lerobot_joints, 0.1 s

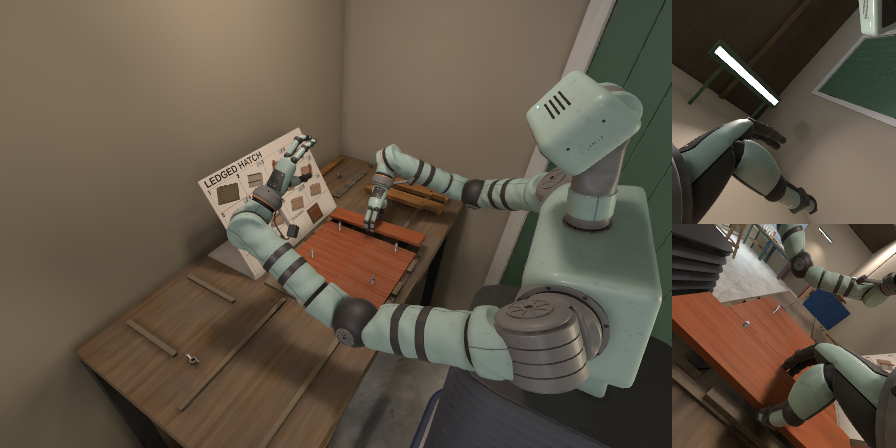R joints 53 42 -16 86 126 -113 -17, 539 -184 58, -5 8 -100, 0 100 8, 52, tips 13 7 105, 17 72 105, 3 72 105. L joints 72 13 12 60 155 -93 -44, 611 51 356, -5 -100 -4, 10 4 -99, 74, tips 12 4 104, 18 -82 105, 3 -83 105. Torso joints 164. Base. Camera 191 628 713, 41 -68 -60, -85 -52 1
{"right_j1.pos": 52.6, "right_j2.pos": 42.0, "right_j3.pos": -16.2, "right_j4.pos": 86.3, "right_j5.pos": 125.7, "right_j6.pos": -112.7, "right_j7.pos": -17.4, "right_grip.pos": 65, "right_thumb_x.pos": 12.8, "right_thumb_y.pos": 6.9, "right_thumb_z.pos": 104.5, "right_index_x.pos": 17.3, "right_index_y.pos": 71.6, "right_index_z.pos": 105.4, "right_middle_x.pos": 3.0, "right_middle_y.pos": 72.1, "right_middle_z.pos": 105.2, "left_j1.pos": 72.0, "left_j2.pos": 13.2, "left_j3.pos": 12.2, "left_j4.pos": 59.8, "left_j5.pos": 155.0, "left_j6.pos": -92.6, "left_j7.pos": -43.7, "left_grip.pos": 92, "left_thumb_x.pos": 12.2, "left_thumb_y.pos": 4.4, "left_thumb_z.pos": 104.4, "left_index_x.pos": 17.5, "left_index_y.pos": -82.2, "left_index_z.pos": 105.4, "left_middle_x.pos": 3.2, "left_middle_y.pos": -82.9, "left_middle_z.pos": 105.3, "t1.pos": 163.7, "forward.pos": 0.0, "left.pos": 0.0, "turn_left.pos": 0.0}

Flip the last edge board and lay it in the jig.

{"right_j1.pos": 52.8, "right_j2.pos": 41.6, "right_j3.pos": -16.7, "right_j4.pos": 85.3, "right_j5.pos": 125.7, "right_j6.pos": -113.0, "right_j7.pos": -18.0, "right_grip.pos": 46, "right_thumb_x.pos": 13.8, "right_thumb_y.pos": 28.4, "right_thumb_z.pos": 101.6, "right_index_x.pos": 16.9, "right_index_y.pos": 57.9, "right_index_z.pos": 104.4, "right_middle_x.pos": 3.2, "right_middle_y.pos": 64.5, "right_middle_z.pos": 104.3, "left_j1.pos": 72.0, "left_j2.pos": 13.2, "left_j3.pos": 12.2, "left_j4.pos": 59.7, "left_j5.pos": 155.0, "left_j6.pos": -92.7, "left_j7.pos": -43.7, "left_grip.pos": 92, "left_thumb_x.pos": 12.2, "left_thumb_y.pos": 4.3, "left_thumb_z.pos": 104.4, "left_index_x.pos": 17.5, "left_index_y.pos": -82.1, "left_index_z.pos": 105.5, "left_middle_x.pos": 3.3, "left_middle_y.pos": -83.1, "left_middle_z.pos": 105.3, "t1.pos": 163.7, "forward.pos": 0.0, "left.pos": 0.0, "turn_left.pos": 0.0}
